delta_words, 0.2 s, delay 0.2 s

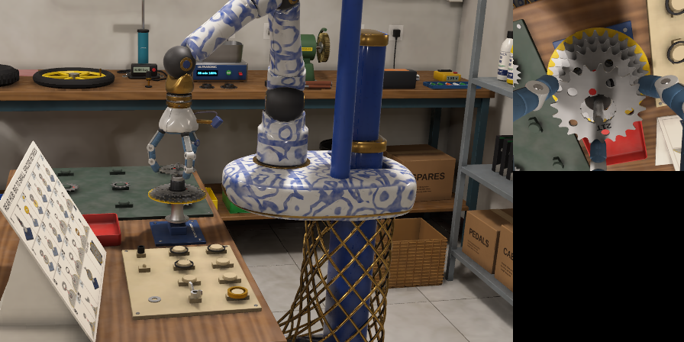R -166 528 1793, 0 100 0, -52 0 -85, 84, tips 0 -50 147, 43 25 147, -44 25 147. Base. Camera 689, 1 28 96, 100 -4 0

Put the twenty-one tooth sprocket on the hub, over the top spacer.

R down 3 tipaway 0 close 15t500502500i497498500m501499500 B500500500
